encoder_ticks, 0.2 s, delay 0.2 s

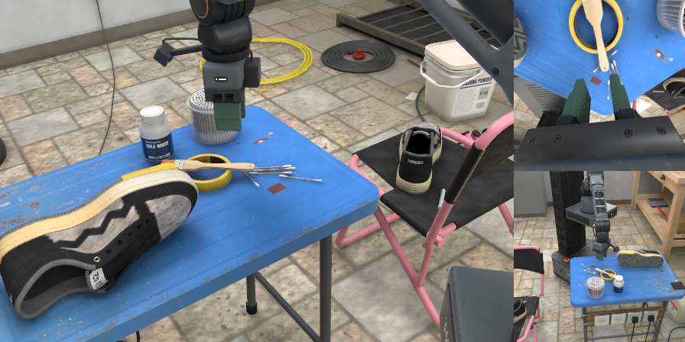R joints 44 55 68 0 57 -49, 479 -403 121, 0 -1 -100, 9 -100 1, 29. Torso joints 302. Camera 270 312 528, 19 -80 -57, -98 -21 -4
2546,2670,2818,2046,2698,1495,29,302

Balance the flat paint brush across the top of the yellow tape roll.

2563,2577,2927,2046,2685,1478,29,302
